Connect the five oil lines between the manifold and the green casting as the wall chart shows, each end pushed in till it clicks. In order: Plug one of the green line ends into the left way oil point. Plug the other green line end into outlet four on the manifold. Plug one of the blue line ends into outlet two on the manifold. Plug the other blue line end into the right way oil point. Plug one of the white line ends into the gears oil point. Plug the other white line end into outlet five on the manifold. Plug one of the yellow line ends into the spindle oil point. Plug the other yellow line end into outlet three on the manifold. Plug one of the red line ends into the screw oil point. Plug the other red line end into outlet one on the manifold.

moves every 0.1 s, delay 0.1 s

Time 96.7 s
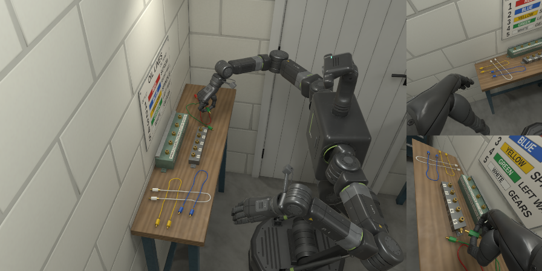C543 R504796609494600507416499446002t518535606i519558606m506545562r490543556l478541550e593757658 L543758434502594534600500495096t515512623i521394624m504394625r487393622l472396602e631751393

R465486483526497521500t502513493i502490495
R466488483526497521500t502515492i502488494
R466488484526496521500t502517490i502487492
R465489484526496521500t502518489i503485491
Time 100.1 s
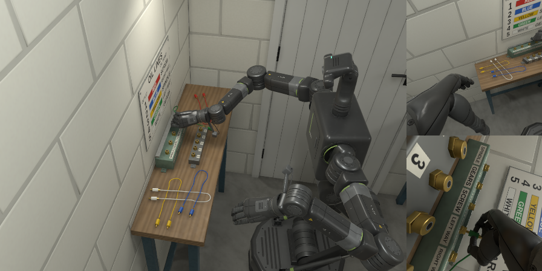C543 R469798596437537568425496434001t519535606i520558607m506545562r490543555l478542550e569766637 L543759434502594534600500495096t515512623i521394624m504394625r487393622l472396602e631751393

R501506502t503524483i503479485
R501507502i505479486
R501510502499500500500t504524484r500500499
R501512502i505478485
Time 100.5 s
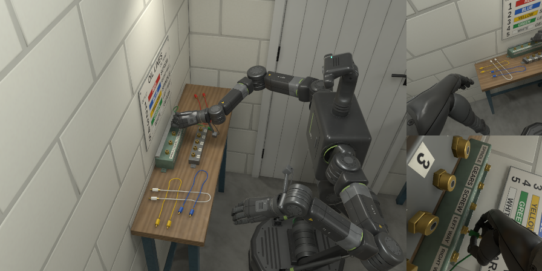C543 R469799596437537568425495434000t518536605i518558607m506545563r490543556l478541551e569767637 L544758434502594534600500495096t515512623i521394624m504394625r487393622l472396602e631751393

R501514503
R500513504
R500512504
R500512503
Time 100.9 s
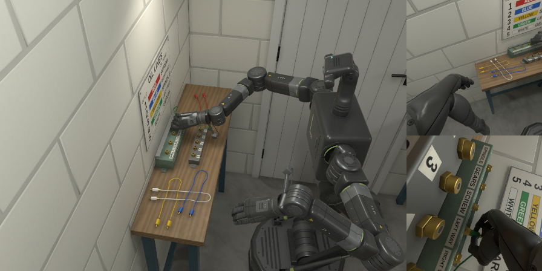C543 R469801596437537568425494434000t516537605i518558607m506545563r490543556l478541551e569768637 L544759434502594534600500495096t515512623i521394624m504394625r487393622l472396602e631751393

R501512502
R502513502t505522485
R503513503
R503513504
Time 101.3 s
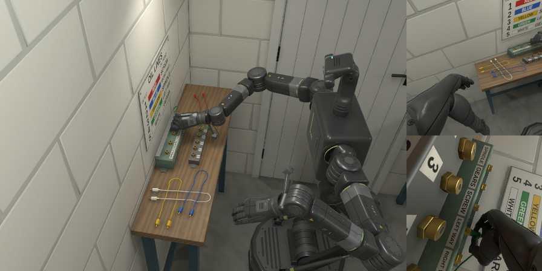C543 R469801596437537568425494434000t515538604i518559607m506545563r490543556l478541551e570769637 L544759434502594534600500495096t515512623i521394624m504394625r487393622l472396602e631751393

R502512505
R501507503
R501501501
R500498500
